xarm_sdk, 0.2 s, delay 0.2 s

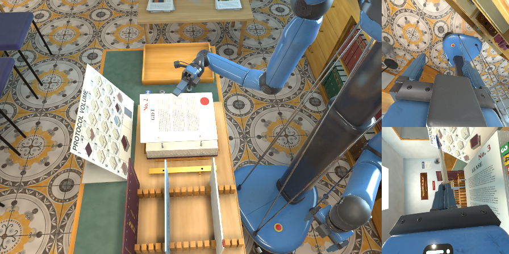R 423 -422 206, 88 47 -10, 0 -20 -98, 5. L 269 281 167, 0 0 -100, 0 -100 0, 94. Base. Camera 743 282 1105, -27 -49 -83, -88 48 1
right.set_servo_cartesian([423.0, -421.8, 205.5, -95.9, -10.1, -60.6])
right.set_gripper_position(41)
left.set_servo_cartesian([269.3, 281.2, 166.7, 179.9, -0.1, 0.0])
left.set_gripper_position(850)
base.move(0.0, 0.0, 0.0)

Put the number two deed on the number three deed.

right.set_servo_cartesian([403.8, -427.3, 158.1, -95.5, -4.4, -63.1])
right.set_gripper_position(0)
base.move(0.0, -0.1, 0.0)
